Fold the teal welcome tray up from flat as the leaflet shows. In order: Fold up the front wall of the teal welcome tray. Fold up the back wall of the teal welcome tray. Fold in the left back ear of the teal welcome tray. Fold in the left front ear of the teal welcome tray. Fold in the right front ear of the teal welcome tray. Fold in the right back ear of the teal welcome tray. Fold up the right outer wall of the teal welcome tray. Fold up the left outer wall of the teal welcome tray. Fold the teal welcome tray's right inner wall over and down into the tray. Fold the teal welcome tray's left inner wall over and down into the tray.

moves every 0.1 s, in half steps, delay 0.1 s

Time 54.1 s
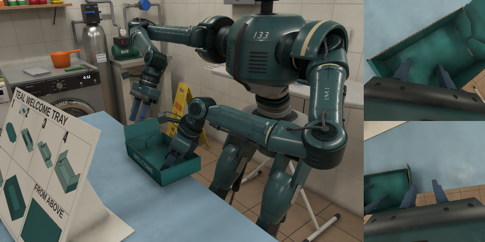C525 R458601472462588471440500580038e455537557 L484623435449586509518500598060e572580385

R528510455
R523520461
R517530469
R512538479
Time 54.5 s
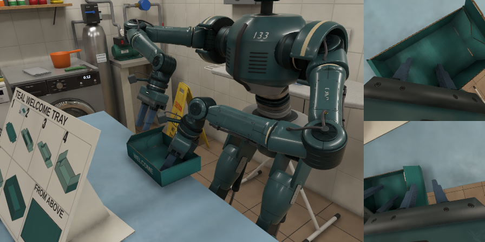C525 R465604462461588473444500583038e454539541 L484623435449586509518500598060e572580385

R507542489
R503544495e500514485
R499542498e499516492
R498538501500500500486e499520496
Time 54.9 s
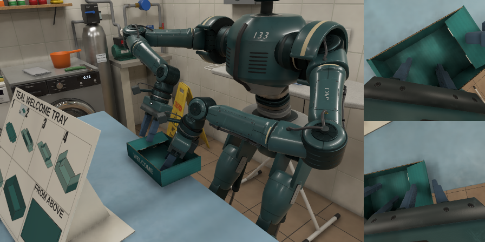C525 R466611460461588473443500582038e454542538 L484623435449586509518500598060e572580385

R497528505
R496514506502500499473
R492506509
R492500509
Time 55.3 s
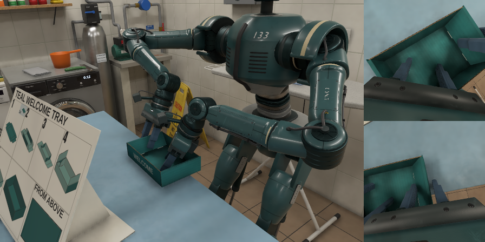C525 R466617461461588473443500582038e453545539 L484623435449586509518500598060e572580385

hold
hold
R496502501500500500500
R494502502500500500484 L502520499
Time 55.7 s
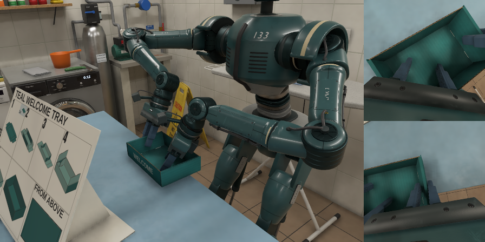C525 R465616462462588473443501582015e453545540 L484623436449586509518500598060e572580385

hold
hold
R499502496
R499500496
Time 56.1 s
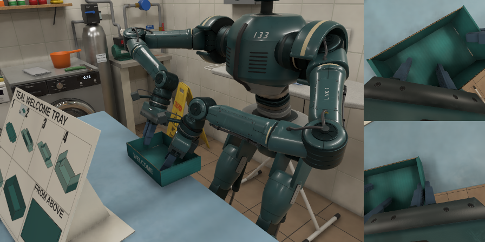C525 R465616462461588473444501583005e453544540 L484623435449586509518501598060e572580385

hold
hold
R499516498500500500504
R499530498
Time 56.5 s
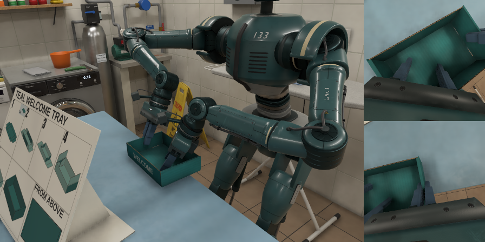C525 R465616462461588474444500583005e453545540 L484623435449586509518501598060e572580385

R497542499
R498546501
R500542500
hold
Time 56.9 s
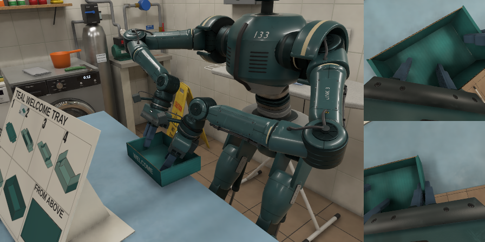C525 R464618462459587472444500583006e453546540 L484623435449585509518501598060e572580385

R500530500503498495504
hold
hold
hold
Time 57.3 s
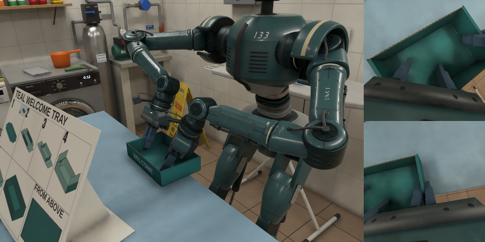C525 R464619462460587472444500583006e453547540 L484623435449585509518501598060e572580385

hold
R500514500503500497490 L500486500
R499502498 L502452499500500494505
R492500494 L504422492
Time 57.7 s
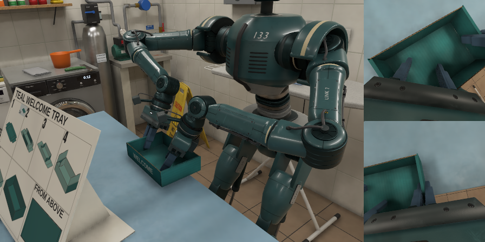C525 R464619462460588473444500583006e453547540 L485620435450586509517500598061e571580385

R481500487e501492496 L512416484500500500505e498474492
R470502478e501492491 L521424472501500504500e524460476
R457502472e501498489 L527434466502500506505
R452502467e501500485 L535438459501500508500
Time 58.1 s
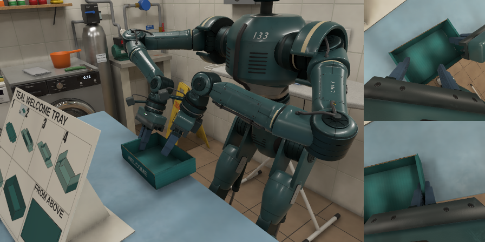C525 R458619458461588474443500582005e453546538 L489602430449585509518500598075e575570380

R452504469e501502485 L542444453501500508505
R463504476e501500485 L551450444502500508500
R476504485 L551460444502500506500
L535476464
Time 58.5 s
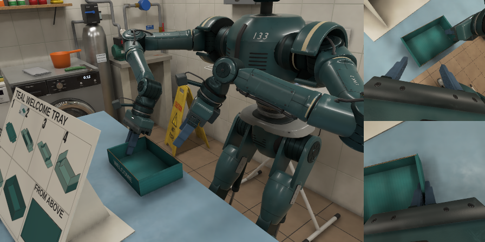C525 R450619452461588473443500582005e454545535 L499590419444582510517500598080e592563375

R497504499
hold
L497502499500500500500
L499502498
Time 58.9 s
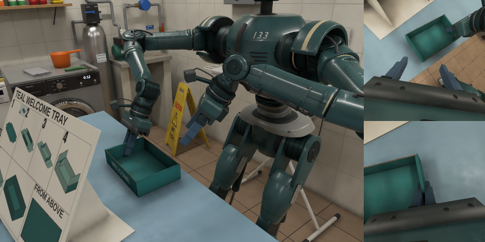C525 R450619452461588473443500582005e454546535 L501589418443582510518500598080e594563375

R500502500501500497518
hold
hold
R500500500500500500500
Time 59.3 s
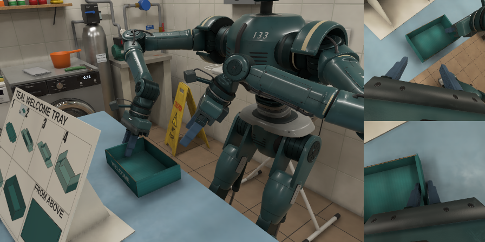C525 R450619452462588473443500582022e454546535 L501589418443582510518500598080e594563375

R500494500500500500517
R500460500
R498422501500498500523
R499410503497492503500
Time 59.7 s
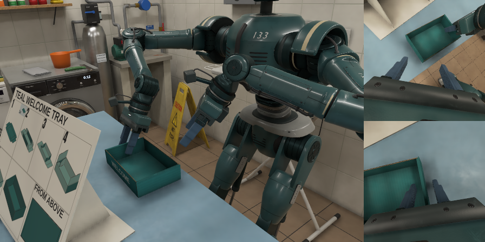C525 R450613452462588473443500582045e454544536 L501589418443582510518500598080e594563375

R502420506495484504518
R504428520494476506500e505462555
R507432534492468509515e508468577
R510438549492464509500
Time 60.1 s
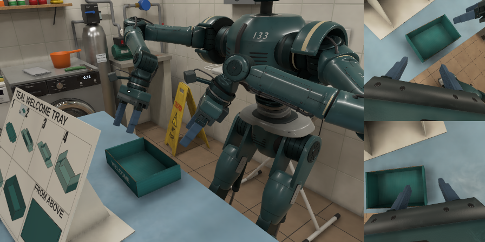C525 R451594457463585462429500571076e455534549 L501590418443582510518500598080e594563375

R509448554492466507500
R507470535495478504500
R504492511
hold
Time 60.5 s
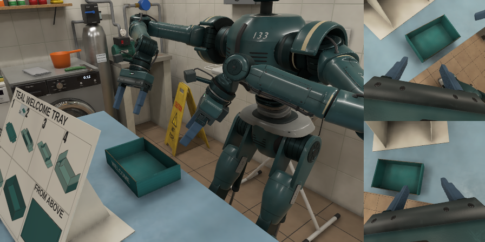C525 R452586464467582453418500558079e457534563 L501589418443582510518500598080e594563375

hold
hold
hold
hold
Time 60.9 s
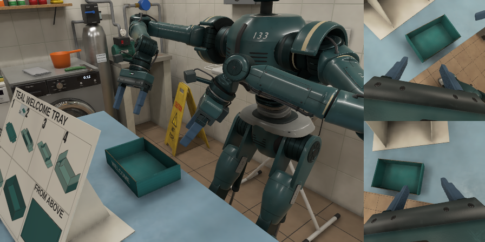C525 R452587464467582453419500558079e457534563 L501589418443582510518500598080e594563375

hold
hold
hold
hold
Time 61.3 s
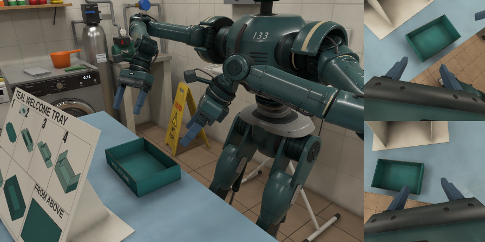C525 R452587464467582453419500558079e457534563 L501589418443582510518500598080e594563375

done
